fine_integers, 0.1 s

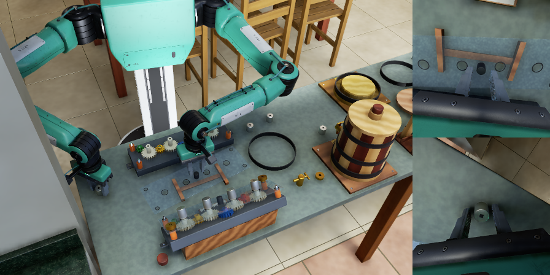R 592 -259 21, 0 0 -100, -64 -77 0, 39. L 611 63 59, 0 0 -100, 17 -98 0, 31. Base. Camera 1423 -75 1092, -67 14 -73, 21 98 -1
59166,-25894,2119,-29525,10641,-6,3888,61077,6283,5890,31253,2748,-20,3118,0,0,0

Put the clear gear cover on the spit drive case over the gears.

59186,-25884,2097,-29524,10639,-3,3888,61085,6239,4095,31256,2745,-36,3118,-1,-2,-4
